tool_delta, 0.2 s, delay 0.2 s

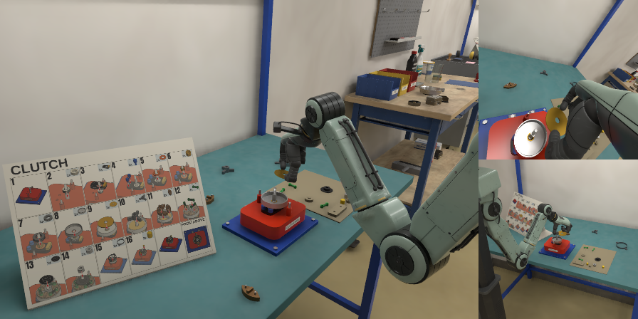R 140 437 923, -13 99 2, -7 -3 100, 31, tips 21 22 131, 21 91 133, 8 54 78, -14 50 70. Base. Camera 587, 1 39 92, 100 -3 0

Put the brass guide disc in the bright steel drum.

R528471516501500500485t500505499i500495499m500500500r500500500 B500500500
